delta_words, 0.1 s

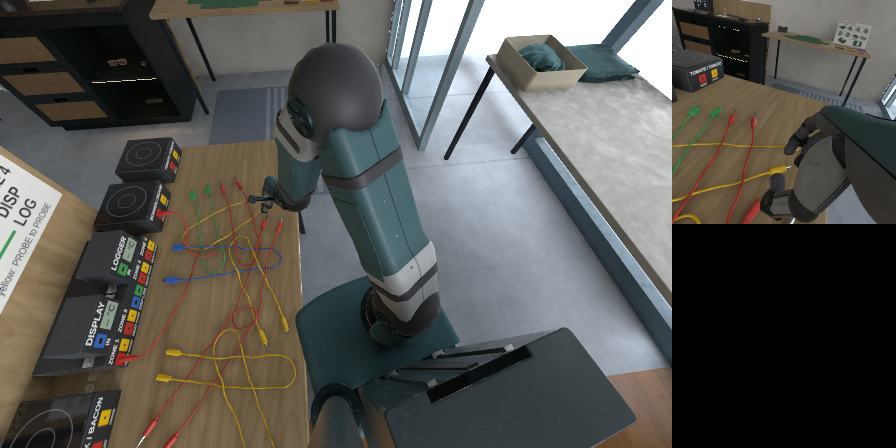R -230 659 458, -53 85 -5, -10 0 100, 16, tips 17 25 106, 17 69 108, 6 43 74. Base. Head -20 60. Camera 1581, 0 87 50, 100 0 0

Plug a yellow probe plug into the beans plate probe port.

R right 0 tipaway 0 open 1t500500500i500500500m500500500 B442500500
